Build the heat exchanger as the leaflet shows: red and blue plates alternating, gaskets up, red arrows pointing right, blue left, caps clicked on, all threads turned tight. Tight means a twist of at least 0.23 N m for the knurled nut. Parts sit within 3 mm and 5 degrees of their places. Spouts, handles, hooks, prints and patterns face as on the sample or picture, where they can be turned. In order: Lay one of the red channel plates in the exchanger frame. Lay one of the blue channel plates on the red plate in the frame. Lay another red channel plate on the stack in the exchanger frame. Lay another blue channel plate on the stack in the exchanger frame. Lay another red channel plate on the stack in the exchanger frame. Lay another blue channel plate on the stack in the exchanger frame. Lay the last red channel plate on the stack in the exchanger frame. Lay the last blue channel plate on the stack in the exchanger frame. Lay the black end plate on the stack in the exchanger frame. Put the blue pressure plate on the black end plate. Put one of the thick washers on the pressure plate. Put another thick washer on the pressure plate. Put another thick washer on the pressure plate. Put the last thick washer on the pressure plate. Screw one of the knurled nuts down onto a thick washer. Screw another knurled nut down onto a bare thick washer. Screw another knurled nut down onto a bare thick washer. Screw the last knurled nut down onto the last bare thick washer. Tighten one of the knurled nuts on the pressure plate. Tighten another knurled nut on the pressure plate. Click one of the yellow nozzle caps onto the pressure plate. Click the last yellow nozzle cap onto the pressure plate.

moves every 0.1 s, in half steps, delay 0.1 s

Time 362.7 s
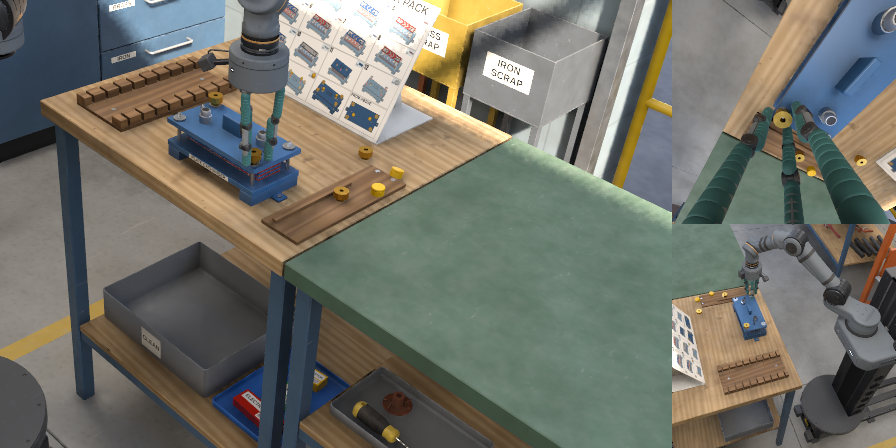C534 R483709613500600500445501583035e431608612

R501500498500386500500
R499500502500384500500
R499500502500384500500
R501500498500384500500
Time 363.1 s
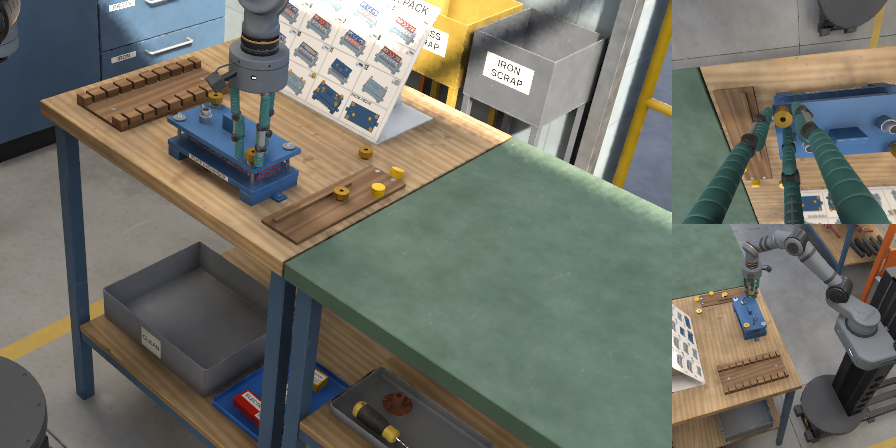C534 R483709613500600500400500499035e431609609

R501500498499390502500
R500500500499410502500
R499500502500438500485
R500500500500488500500
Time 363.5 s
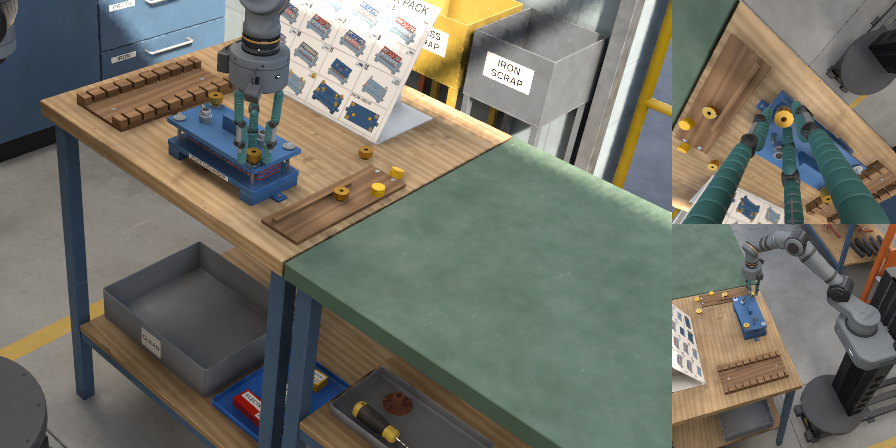C534 R483709613500600500427500432035e431610609

R500500500500540500500
R500500500500580500500
R499500502500604500500
R499500502500614500500
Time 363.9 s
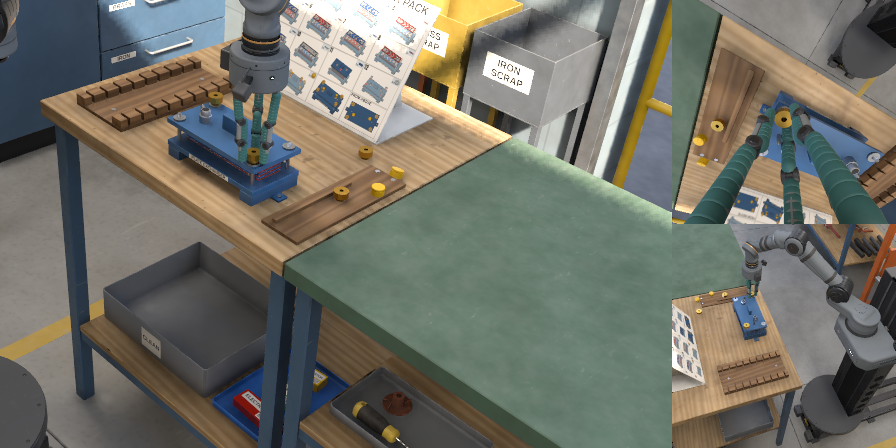C534 R483709612500600500407500463027e431609609

R499500502501616498490
R499500502501616498500
R499500502500614500500e500500500
R499500502500616500500
